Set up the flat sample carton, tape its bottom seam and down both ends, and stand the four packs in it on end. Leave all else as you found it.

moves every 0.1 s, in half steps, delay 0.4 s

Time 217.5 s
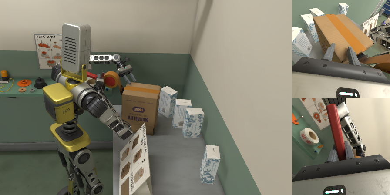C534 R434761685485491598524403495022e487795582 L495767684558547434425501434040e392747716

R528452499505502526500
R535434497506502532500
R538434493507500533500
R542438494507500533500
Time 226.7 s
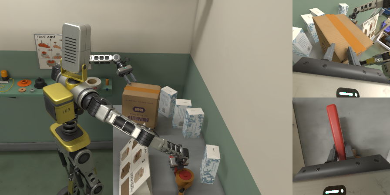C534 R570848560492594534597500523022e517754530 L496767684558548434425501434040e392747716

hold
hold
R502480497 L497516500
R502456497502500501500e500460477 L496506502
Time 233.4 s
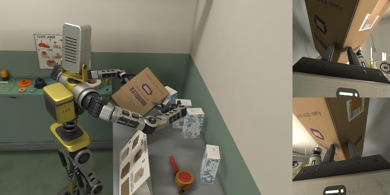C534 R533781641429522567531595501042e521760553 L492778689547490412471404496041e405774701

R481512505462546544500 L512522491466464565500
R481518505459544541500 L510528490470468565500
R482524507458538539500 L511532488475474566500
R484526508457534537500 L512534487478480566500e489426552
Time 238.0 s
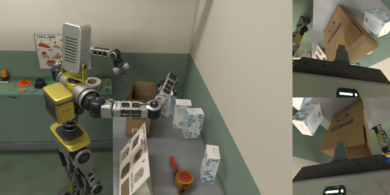C534 R535764654474587541461529413000e526729566 L488764677540590484590464523000e404721714

R508552499 L494552498
R518544499 L483544502
R524530498 L475528503
R531516496 L466518505
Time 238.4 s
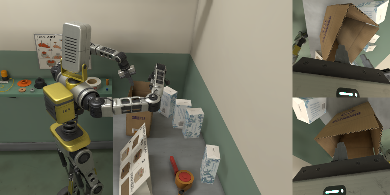C534 R526765661483591537477532408000e526730571 L496765668540592499591460509000e414719709

R540510497 L459518504
R546514499 L455520506
R548522499 L452528507
R550532497 L454536508
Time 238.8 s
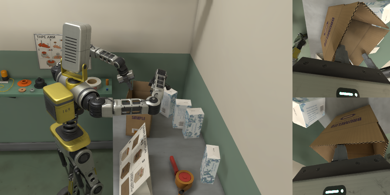C534 R530773661482591537476533408000e526733570 L493772668541591499591459509000e410723711

R545538497 L458542509
R537544498 L466548509
R528546499 L476548509e478518509
R517544500 L484544508500500503500e490514503
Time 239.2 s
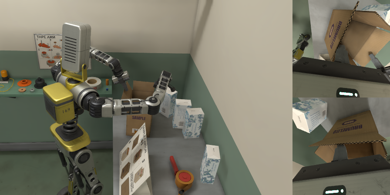C534 R539776661481591537477533408000e525735573 L484776669542591499591459509000e403725715

R510528500e500504503
R503500500 L498500503
R494472501 L506472502
R483454502 L517454498
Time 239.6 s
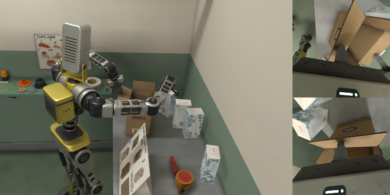C534 R545784660481591537476533408000e525739575 L478785670542591498591459508000e398729716

R470442503 L532442494
R458438503 L544438491
R460450503 L540448493e531468486
R477476500498500499500 L520474497
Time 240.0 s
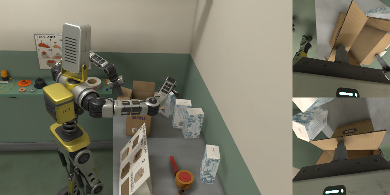C534 R544782660482591537476533408000e525736574 L478782671541591498591459508000e400727716

hold
hold
hold
R501482496 L497484500
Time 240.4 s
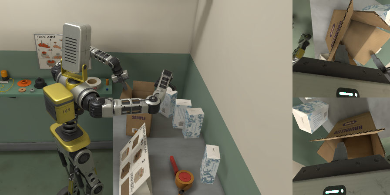C534 R537771661483591537476533409000e525732572 L486771669540591498591460508000e406721713

R502462487 L488468506502502501540
R506442462497502498500 L465458519504506505540
R511434433492504497540 L440458532507510510540
R515438404489506494540e502464431 L412470546512516517540
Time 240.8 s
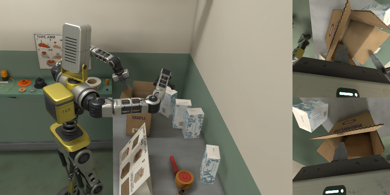C534 R536771661483592536476532408000e525731572 L486771669540591498591460509000e406721713

R518450380485506494540e499468419 L392484559515520519540
R518460368485508494540e493480407 L383490565517520520534
R514468365485508494540e487490405 L379492567517520520500
R512476361485510494520e481498403 L379494567519520522500
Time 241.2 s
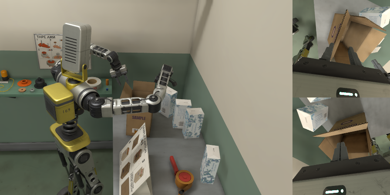C534 R538758650485593534475529408031e526725562 L477762674535593500593465502062e395717715

R508482360485510494500e476502406 L382492566519520522500
R505492358486510492500e469508406 L386492564516518522500
R502500358486510492500e460514404 L392494559514518521500
R499506359488512493500 L419494544512514517500
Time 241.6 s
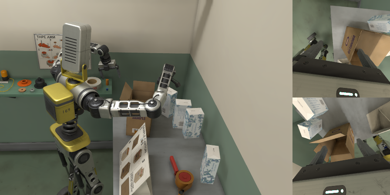C534 R542750622493597524471521407100e524722542 L451760688522597508596479484110e373718717

R498512360488512493500 L447496530509508512500
R496520359488512493500 L475498516505504506500
R492526361488512493500
R490530362489512494500
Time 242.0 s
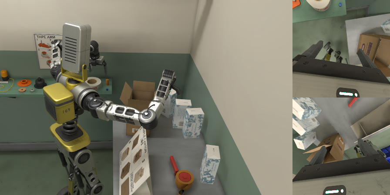C534 R543749592500599516464515408100e515725520 L428758701510598517595495469110e355722713

R488534363489512494500 L500500500
R487538365489514494500
R486540369490514493500e398516443
R485540371492512491500e389492448
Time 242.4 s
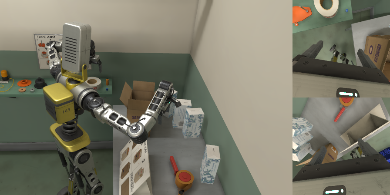C534 R542753562507599508457510410100e500732502 L423758704507598519594500466110e352723712

R485540368492512491500e385470460
R485540368492514491500e393474472
R486540369492514491500e412492484
R486540366490514493500e427508490
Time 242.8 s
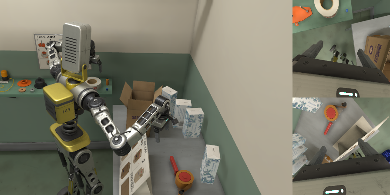C534 R540761532513599500448507415100e478735489 L423758704507598519594500466110e352722712

R486538366490514493500
R486538366490514493500
R488536368490514493500
R492530366490514493500
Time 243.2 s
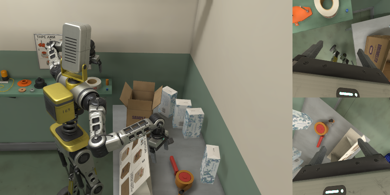C534 R537770504519598493441505420100e458732485 L423758704507598519594500466110e352723712

R492526366489512494500
R493522370488512493500e506514499
R496516379488512493500
R500510407491508496500
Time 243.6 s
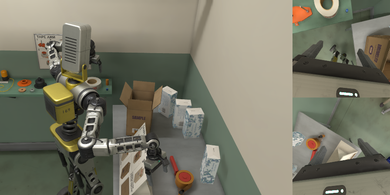C534 R534778474522596484433503426100e450734485 L423758704507598519594500466110e352723712

R500504440494506498500
R503502472
hold
hold
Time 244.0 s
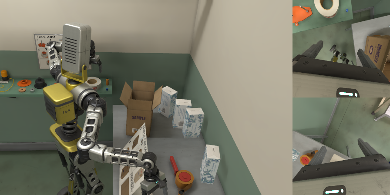C534 R533782447525594475427501432100e452736485 L423758704507598519594500466110e352723712

hold
hold
hold
hold
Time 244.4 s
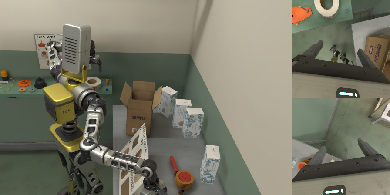C534 R533783441525593473426500433100e453736485 L423758704507598520594500466110e352723713

R502498501
hold
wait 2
B500500503
B500500513
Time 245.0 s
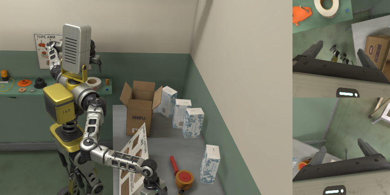C534 R533783442525593472426500433100e453736485 L423758704507598520594500466110e352723713

B500500527
R502500504 L497500500 B500500541
B500500553
R502500501 B500500563
R502500501 B500500570
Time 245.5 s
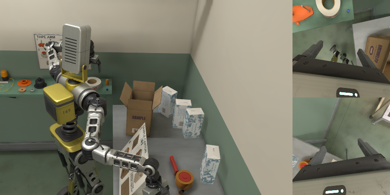C534 R539783447526593473428500430100e457736487 L419758704506598520595500470110e348723710

B500500573
B500500573
B500500571
B500500566
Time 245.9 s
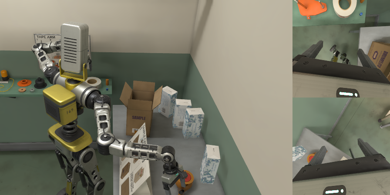C534 R564783474530593479442500418100e476736498 L398758704502598521599500488110e327724697

B500500558
B500500547
R500500497 B500500535
B500500521
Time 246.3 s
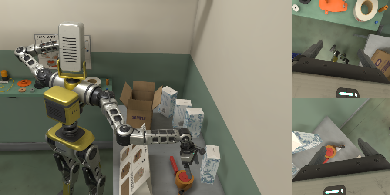C534 R586783510534593485461500408100e495736515 L375758700498598521600500509110e307724678

R500500497 B501500509
R498500496 L502500501 B506500511
B515500525
R502500507 L500502503 B525501542
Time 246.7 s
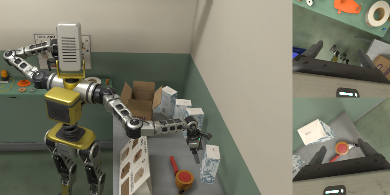C534 R594783531535593489471500404100e503736525 L363758696496598520598500520110e298724666

B533502555
R501500506 L499502502 B538502564
R500498503 B540502569
B540503570
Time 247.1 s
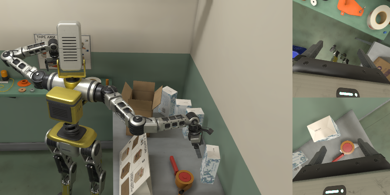C534 R600783549536593492478500402100e509736538 L357758698494598520596500527110e295724664

B539503566
B535502559
B528501548
R501502496 B520501535
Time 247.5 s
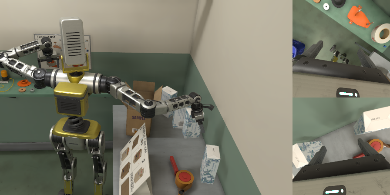C534 R608783607537593499498500400100e522736577 L341758703490598518589500546110e286724657

B510500519
R499500494
R500500493 L503498500
hold
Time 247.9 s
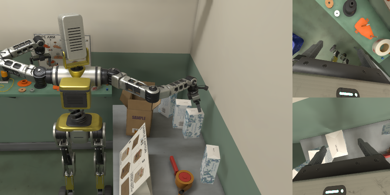C534 R607783649537593505513500401100e527736607 L328758704488598517581500559110e281724651

hold
hold
hold
hold
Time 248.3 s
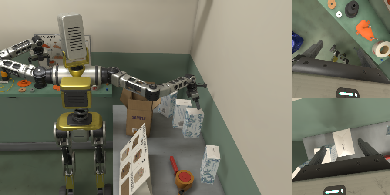C534 R607783650537593505514500401100e527736608 L328758704488598517580500560110e281723650

R500514500500500500488
R501532498
R502550497500498500500
R502564497
R502570497500498500500
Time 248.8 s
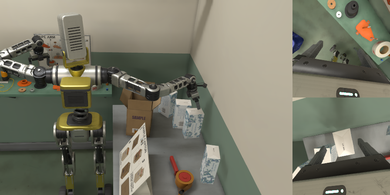C534 R607783651537593505514500401100e527736608 L328758704488598516580500560110e281723650

R504566498
R503554500501498498500
R500538500
R500520497
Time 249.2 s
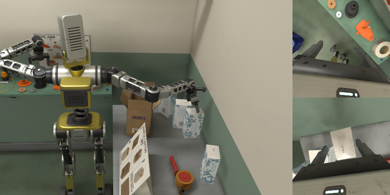C534 R607795650537593506515500401088e526741608 L328758704488598516580500560110e281723650

hold
hold
R500500500500500500460
hold
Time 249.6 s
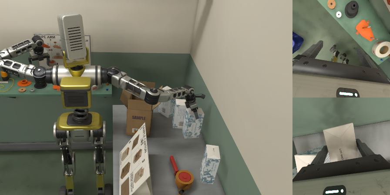C534 R608805650537593507517500401088e526744609 L328758704488598517580500560110e281723650

hold
hold
hold
hold
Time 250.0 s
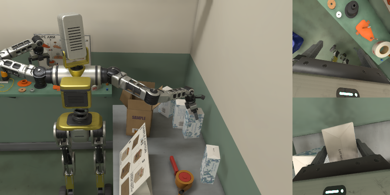C534 R608806650537593507516500401068e526744609 L328758704488598517580500560110e281723650

hold
hold
R498498499
R500498497
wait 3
R500482500
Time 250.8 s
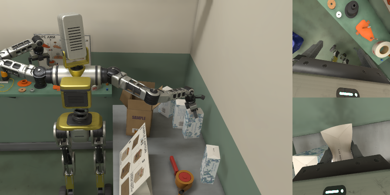C534 R608805650537593507517500401050e526744609 L328758704488598517580500560110e281723650

R496462495
R485446471
R474438448
R472446441
R475462451
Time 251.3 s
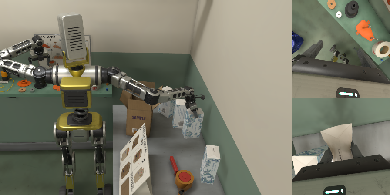C534 R608803649537593507517500401050e526743608 L328758704487598516580500560110e281723650

R486482472
R494494491
hold
hold
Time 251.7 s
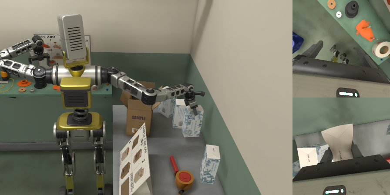C534 R603792639537593507516500401050e519738598 L328758704487598517580500560110e281723650

hold
R500498503
B499500500
R500498503 B498500500
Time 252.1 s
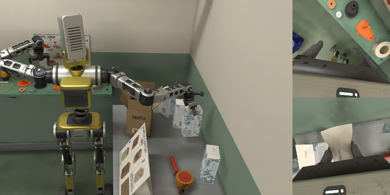C534 R602790637537593507517500401050e518738597 L328758704487598516580500560110e281723650

R499498504 B497500500
R498500506 B497500500
R498500509 B497500499
R498498509 B496500499
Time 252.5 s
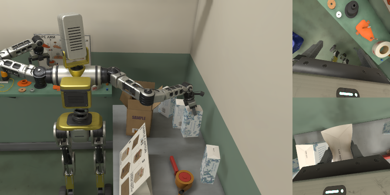C534 R602790637537593506517500401050e519738597 L328758704488598516580500560110e281723650

R498498509 B495500500
R498498513 B494500500
R498498516 B493500500
R498498516 B493500499
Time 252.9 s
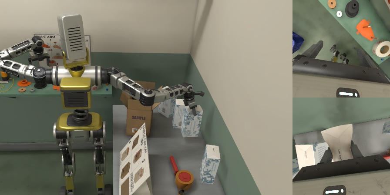C534 R602790637537593506516500401050e519738596 L328758703488598516580500560110e281723649

R498498516 L500500500 B492500499
R498498516 B492500499
R497498520500498500500 B491500500
R497498523 B490500500
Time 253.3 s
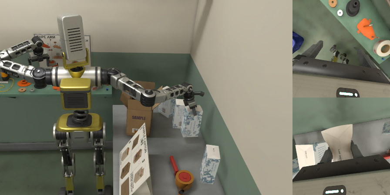C534 R602790637537593506516500401050e520738594 L328758700488598516580500560110e282723646

R497498523e510508513 B490500499
R497498520e507506510 L500500500e500500500 B490500499
R497500523 B489500499
R495500526 B488500499
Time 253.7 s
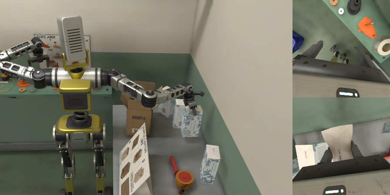C534 R602790637537593507517500401050e522737592 L329758697488598517580500559110e282723642

R497496528 B487500499
R497498528 B487500499
R497498530 B487500499
R497498530 B486500499
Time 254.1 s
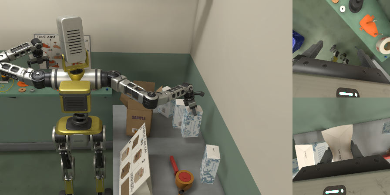C534 R602790637537593506517500401050e524738589 L330758692488598516581500559110e283723638

R496498532 B485500499
R497500530500498500500 B485500499
R496500532 B485500499
R496498535 B485500499
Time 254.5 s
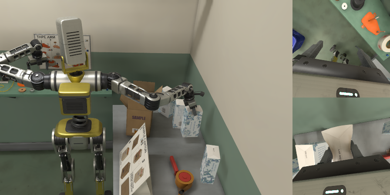C534 R602790637537593506516500401050e527737586 L331758687488598517581500559110e284723633

R496498535 B485500499
R496498535 B484500499
R495498536 B483500499
R496498535 B483500499
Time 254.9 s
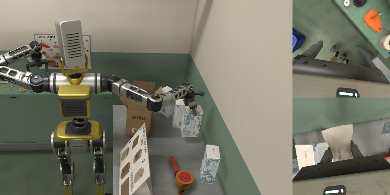C534 R602791637537593507517500401050e530737582 L332758681488598517581500559110e284723627

R496498535 B483500499
R495498536 B483500499
R495498539 B483500499
R497498538500498500500e510506523 B483500499
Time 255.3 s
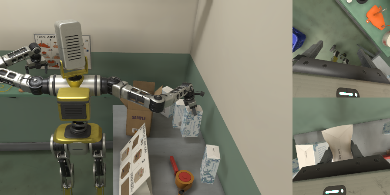C534 R602790637537593506517500401050e533736580 L333758674488598517581500558110e285723620

R497498538 B483500499
R495498539 B482500498
R494498538 B482500498
R495498536 L500500500 B482500499
